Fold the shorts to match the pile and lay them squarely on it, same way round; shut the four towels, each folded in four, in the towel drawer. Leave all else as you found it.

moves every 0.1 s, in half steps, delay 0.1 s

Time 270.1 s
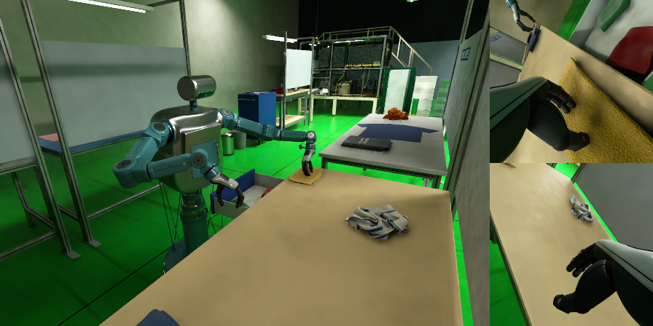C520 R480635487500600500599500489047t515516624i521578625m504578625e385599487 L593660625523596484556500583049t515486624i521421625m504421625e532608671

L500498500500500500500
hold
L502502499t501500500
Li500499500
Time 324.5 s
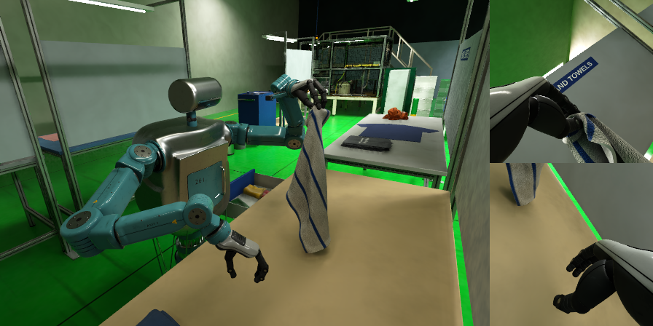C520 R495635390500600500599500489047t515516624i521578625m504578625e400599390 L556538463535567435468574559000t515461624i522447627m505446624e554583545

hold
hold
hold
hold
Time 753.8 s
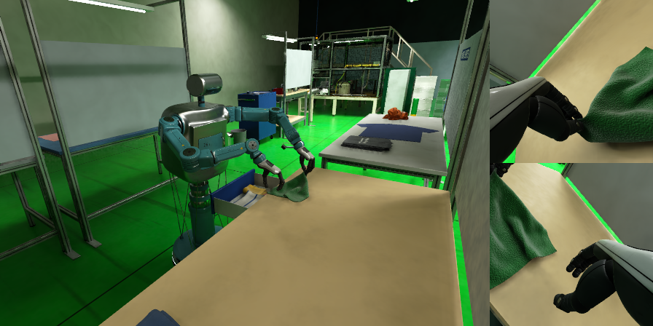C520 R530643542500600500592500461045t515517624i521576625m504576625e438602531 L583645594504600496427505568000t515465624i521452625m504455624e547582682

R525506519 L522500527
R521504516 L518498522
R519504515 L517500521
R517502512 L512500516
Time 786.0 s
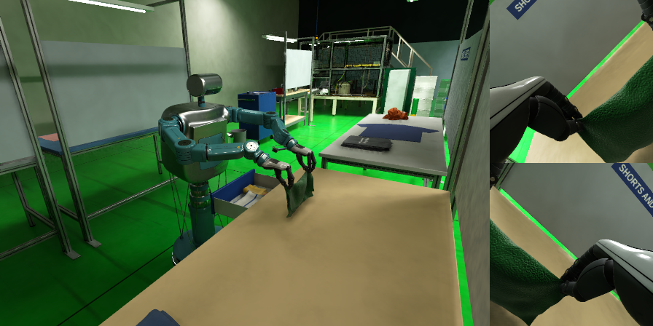C520 R541625504534592478576460448000t515537625i522549625m507552626e433591524 L573624544530591473432540562000t515465624i521452625m504455624e536582645

hold
R498508501497500499500 L497508499497500499500
R496514502 L498516501
R495520503498500496500 L496522504496498497500
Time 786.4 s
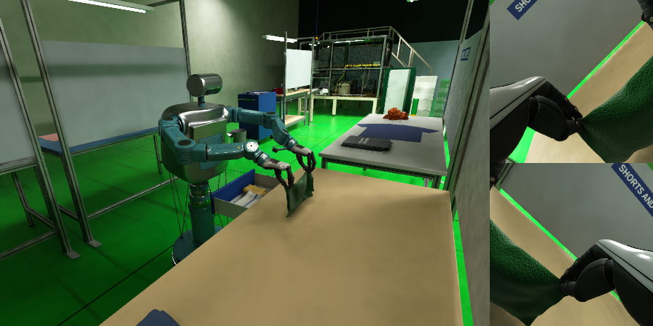C520 R541626504534591477575459449000t515537625i522549625m507552626e433591524 L573625544530591472433541562000t515465624i521452625m504455624e536583645

R493522504498500496500e489508496 L494526505
R489526505496500497500 L489530505498500496500
R486526507496500497500 L488530508496500496500e504514509
R482532509497500495500 L484532512496500496500
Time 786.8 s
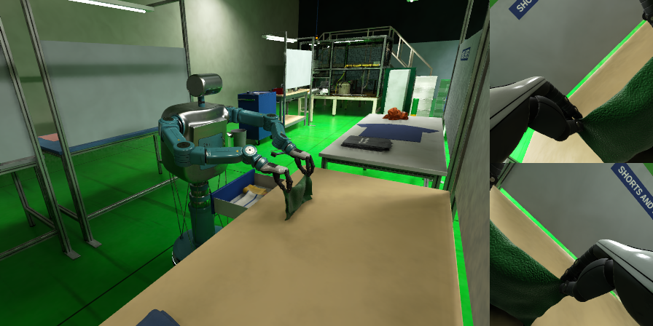C520 R539630504536590475575457449000t515537625i522549625m507552626e431593524 L571630545532590471433543560000t515465624i521452625m504455624e536586646

R479532512497500495500 L479532517496500496500
R473530518496500496500 L474532520496500496500
R469528522496500496500 L469530522496500496500
R466530526497500495500 L468528525
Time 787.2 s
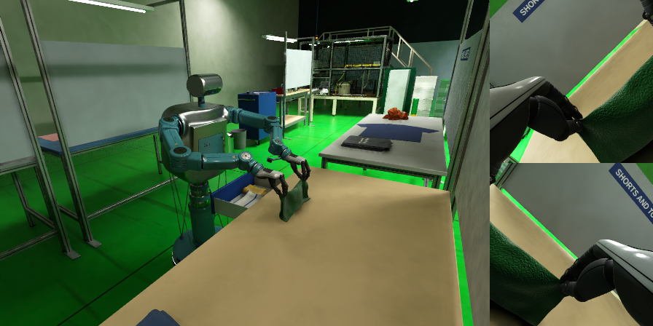C520 R535637507539588473573453451000t515537625i522549625m507552626e426599523 L567637548535588468435548559000t515465624i521452625m504455624e538591650

R466530526497500495500 L466530526496500497500
R467530523 L469530527496500496500
R468530525498500496500 L468530525e501518515
R468530525498500496500 L468530525498500496500e499514512
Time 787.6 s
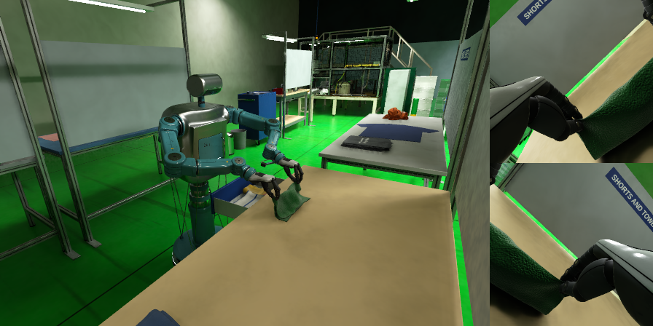C520 R528643512542586472572450452000t515537625i522549625m507552626e419605522 L560643553537586465436551557000t515465624i521452625m504455624e539596655

R468528525498500496500 L467528523498500496500
R467526523496500497500 L468528525498500496500
R466526526496500497500e475514499 L468526525496500497500
R466524526498500496500 L466524526
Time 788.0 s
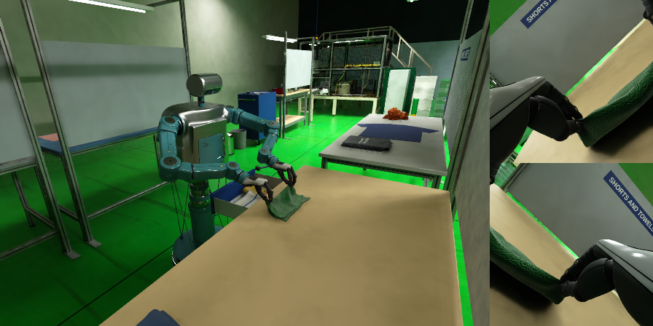C520 R521649517544585470570447453000t515537625i522549625m507552626e413609523 L553649558540584464437553557000t515465624i521452625m504455624e538600657

R466524526498500496500 L466522526498498496500
R466522526 L466520526498498496500e497516508
R466520526499500498500 L466520526e497514508
R471518523499500498500 L469520524499500498500e497514508
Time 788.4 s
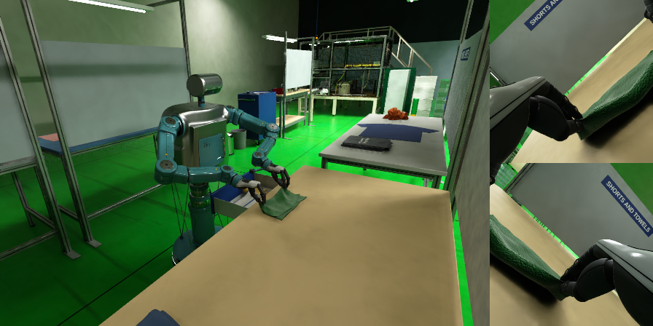C520 R514653523546583469569445453000t515537625i522549625m507552626e407613523 L546653564542583463438556555000t515465624i521452625m504455624e538604660

R475516521497500499500 L474516520
R478514518 L478512518
R478510515499500498500 L481510516497500499500
R482508513 L484510512
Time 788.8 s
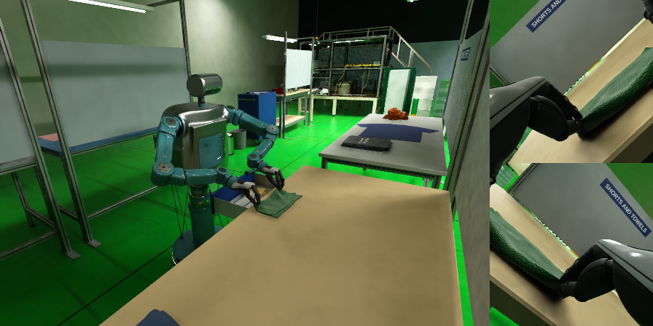C520 R508657527547582468568443454000t515537625i522549625m507552626e403615524 L541656568542582462439557555000t515465624i521452625m504455624e537607662

R487506511 L487508511
R494504505
hold
hold
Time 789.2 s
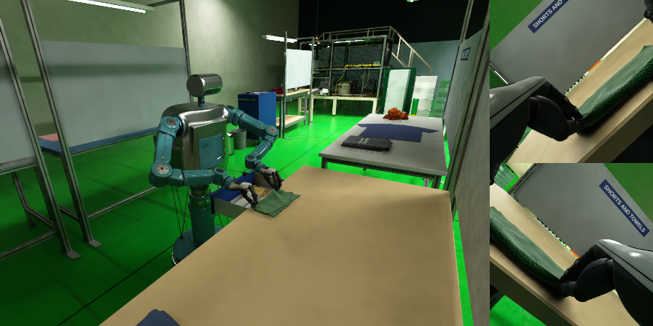C520 R505658529547582468568443454000t515537625i522549625m507552626e401616525 L538658570543582461439558554000t515465624i521452625m504455625e537609663

Rt505539479i496475486 Lt505463482i496525486m501511493
Rt503529487i497484492m497492495 Lt503472488i498516492m500504496
Rt501508496i499502499m497504498 Lt501491497i499497499m500490500
Rt500493500i499515501m498513500 Lt500505500i500484501m500482501
Rt500491500i499515500m500514501 Lt501508500i500484500m501485500
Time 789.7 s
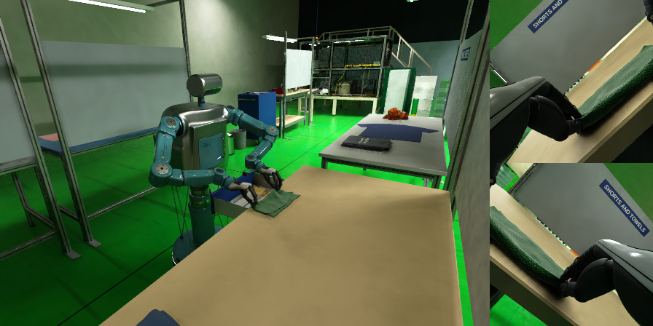C520 R505658529547582468568443454002t514537624i522553626m504554624e401616525 L538658570543582461439558554001t514464624i521448625m504448625e537609663

Rt501489501i499514499m500511501 Lt501510501i500485499m501487500
Rt500495500i500506499m500504500 Lt500505501i500494500m500494501
Ri500501500 Lm500498501
Rm500499500 Li500501500
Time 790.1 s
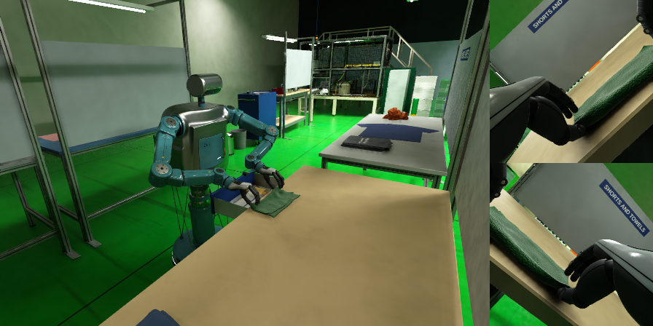C520 R505658529547582468568443454024t515528624i521567625m504566625e401616525 L538658570543582461439558554025t515473625i521433625m504433626e537609663

Li500501500
Ri500499500 Li500501500
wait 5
R496498502t500494500i500506500m500506500 L497498504
R492496506501500502500t500489500i500512500m500512500 L492496506503500501500
R488494508502500504500t500488500i500512500m500512500 L491492509504500503500
R488492508502500504500m500508500 L491490509504500503500
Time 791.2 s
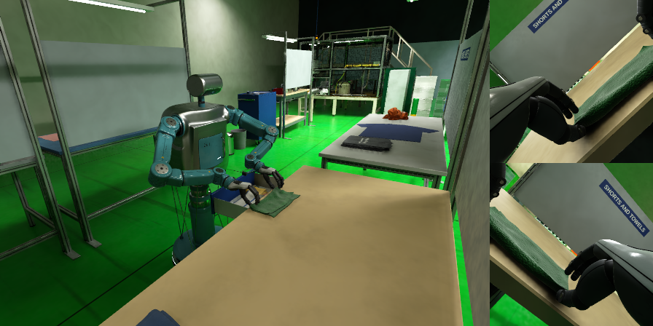C520 R505658530547582468568443454034t515522624i521571625m504571625e401616524 L537658571542582462439557555024t515473625i521434625m504434626e537609663

R487488506504500503500 L492488511504502503500
R487484506504500504500 L492484511504502504500e509484505
R491480504504498507500 L494480510505502506500e511478504
R495476503504496509500 L495476509508502507500
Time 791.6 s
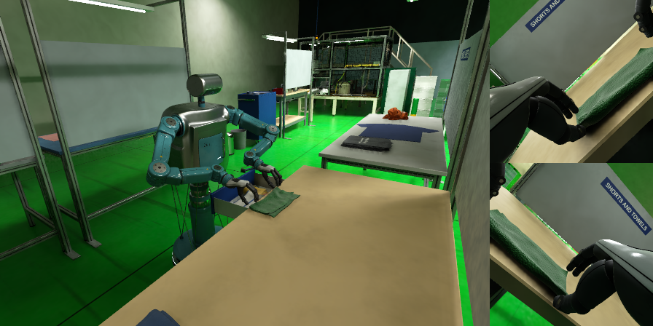C520 R502655531545584470570446453050t515515624i521579625m504579625e399614523 L535655573540584464438554557024t515473625i521434625m504434626e538607664

R496468500508492512500e496462484 L501470511509506509500
R496466500509490513500e495456480 L507466514510508511500
R497464499509488513500 L511466517510508511500
R499468498510486515500 L513468518512508510500
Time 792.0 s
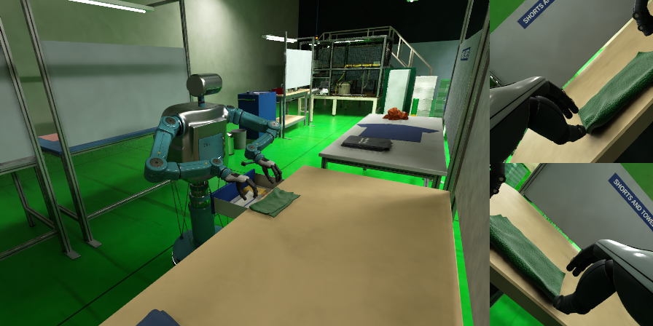C520 R500649532539589476576454454050t515514624i521579625m504579625e398608520 L535649576533589467437547562024t515473625i521434625m504434626e541601667

R506470499508480516500 L520468522512508510500
R513474500506472517500 L522470527511508508500
R521478501506468517500 L527474531509508509500
R526480503505468515500 L532476533509510509500
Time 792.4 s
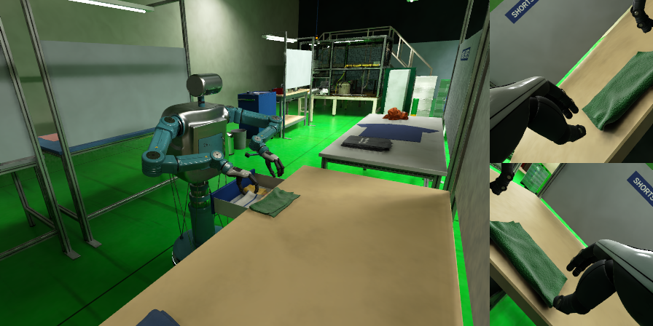C520 R501643532531594486587466464050t515514624i521579625m504579625e398599517 L538643581525593473438537569024t515473625i521434625m504434626e545593675

R529486505505466515500 L532478533511510508500e510460551
R529490505505464515500 L530480534511512508500e506460548
R529492504503464514500 L529484532508512507500e503468547
R529492505502466513500 L528486531507510505500e501474542
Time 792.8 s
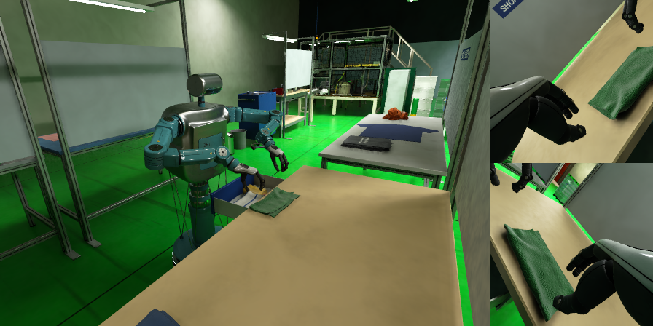C520 R507640533522597496596477486050t515514624i521579625m504579625e403591516 L544638588518596478442528576024t515473625i521434625m504434626e547585685

R527494505501468511500 L527488527506510504500
R524496504500472509500 L523490524504510504500
R520500504499478507500 L519494520504508504500
R518500505500482504500e527488505 L514494515504504503500
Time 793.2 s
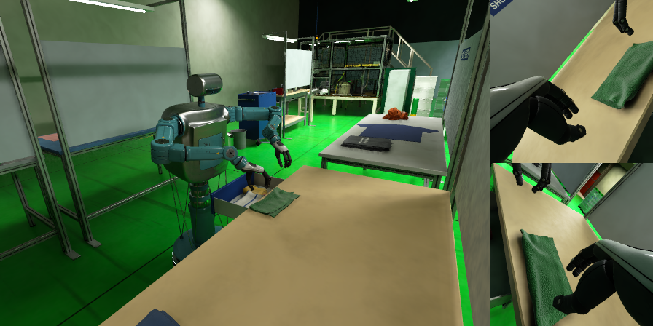C520 R512639534515599501599485509050t515514624i521579625m504579625e411586516 L550636594513597481447523582024t515473625i521434625m504434626e547581694

R510500502 L509496509503502501500
R504500500501496502500
R500500500
hold
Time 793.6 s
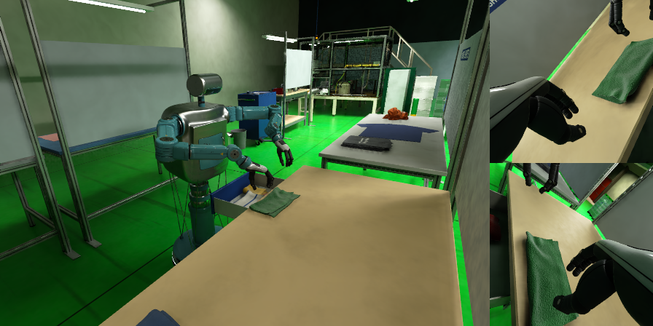C520 R515639535512599502598488517050t515514624i521579625m504579625e415585517 L552635596511598483449520583024t515473625i521434625m504434626e546579696

R500500500
R503502501500496500500
R508504503498490501500
R513506505499486503500
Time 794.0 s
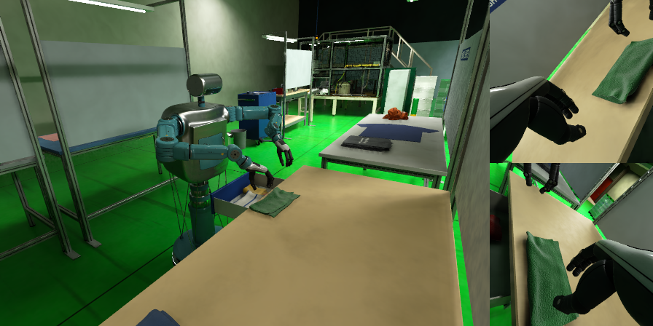C520 R515639535512599502598488518050t515514624i521579625m504579625e415585517 L552635596511598483448520583024t515473625i521434625m504434626e546579696

R515508504499482503500
R516512505499478503500
R519514506498476505500
R521514507498476505500
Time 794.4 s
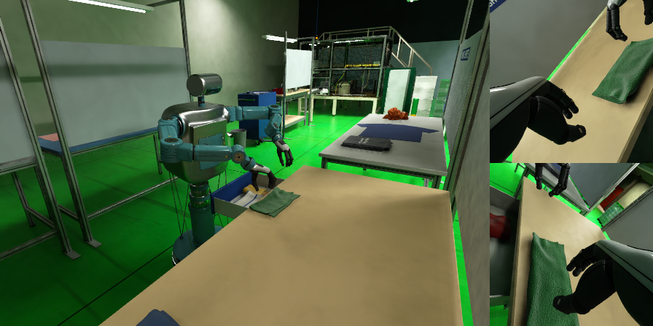C520 R518641536509600503594491533050t515514624i521579625m504579625e422587519 L551635596511598483448520583024t515473625i521434625m504434626e546579696

R521514507497476504500
R521516507497476504500
R521518507497476504500
R524516508497474504500
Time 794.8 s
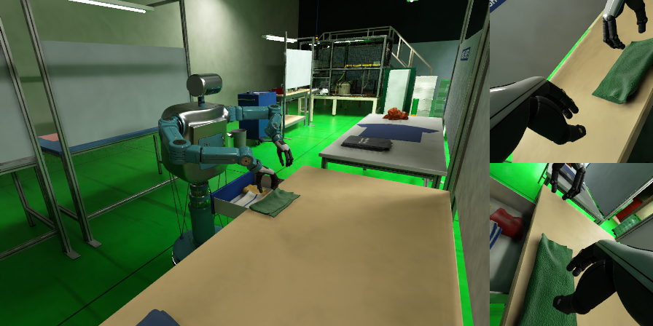C520 R522644538506600503588494547050t515514624i521579625m504579625e428590522 L551635596511598483448520583024t515473625i521434625m504434626e546579696

R522516509497474504500
R525518510497476504500
R525520510496476502500
R522522509498476501500
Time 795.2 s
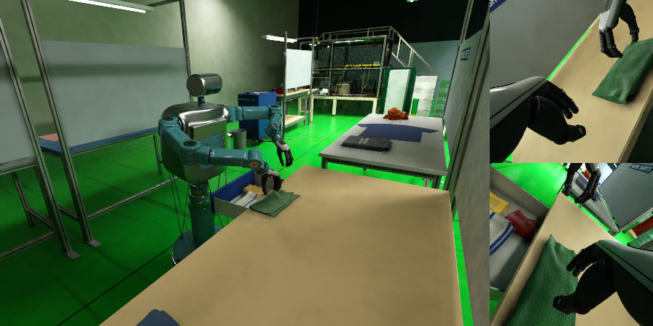C520 R527648539503600502578497563050t515514624i521579625m504579625e439593528 L551635596511598483448520583024t515473625i521434625m504434626e546579696

R519526506497476504500
R514532506497478504500
R509534505498482501500
R503534501500488500500
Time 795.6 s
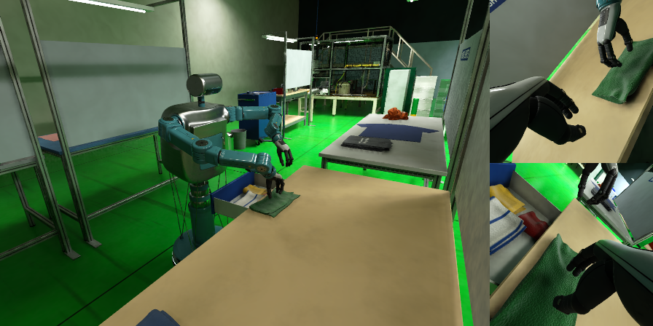C520 R531653541500600501566499575050t515514624i521579625m504579625e450595538 L552635596511598483448520583024t515473625i521434625m504434626e546579696

R502530499500492500500
R502520499
hold
R500500500
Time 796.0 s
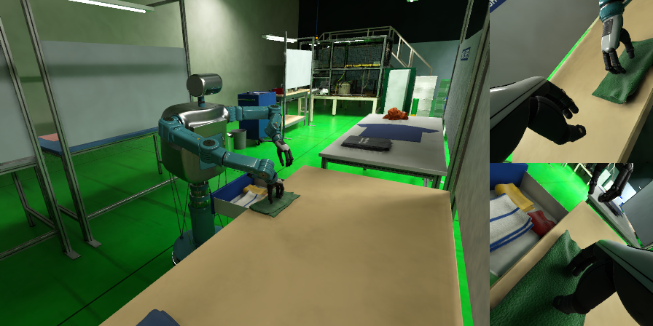C520 R531659541500600501561499579050t515514624i521579625m504579625e455597545 L552635596511598483448520583024t515473625i521434625m504434626e546579696

hold
hold
hold
R500504500
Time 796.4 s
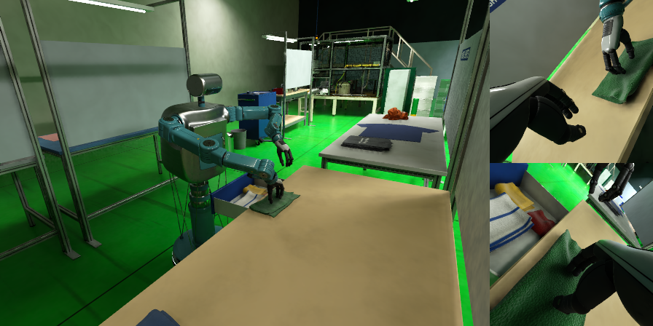C520 R531659541500600501561499579050t515514624i521579625m504579625e455597545 L552635596511598483448520583024t515473625i521434625m504434626e546579696

R502508499
R502510499
R500510500
R500512500
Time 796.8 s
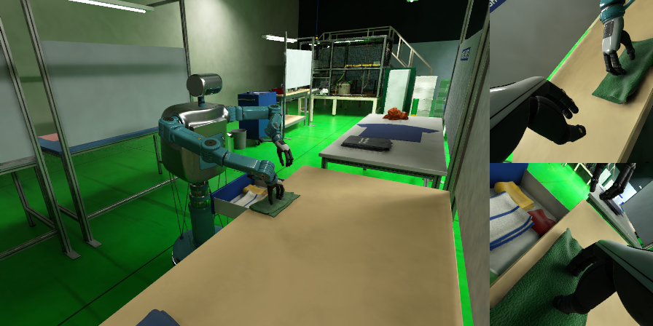C520 R531661541500600501561499579050t515514624i521579625m504579625e457597547 L552635596511598483448520583024t515473625i521434625m504434626e546579696

R500500500
Ri500501500
hold
hold
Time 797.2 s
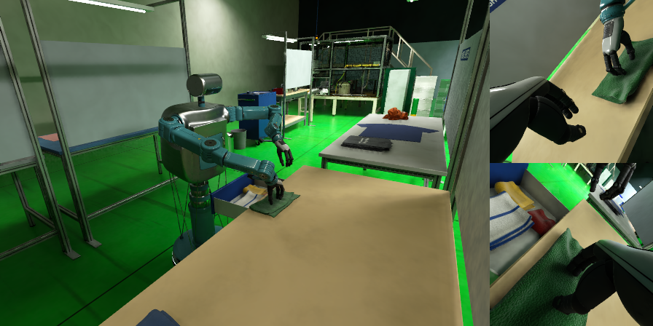C520 R531661541500600501561499579050t515514624i521579625m504579625e456597547 L552635596511598483448520583024t515473625i521434625m504434626e546579696

Rt500500501
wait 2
R499504498
Rm499500500
R500506500
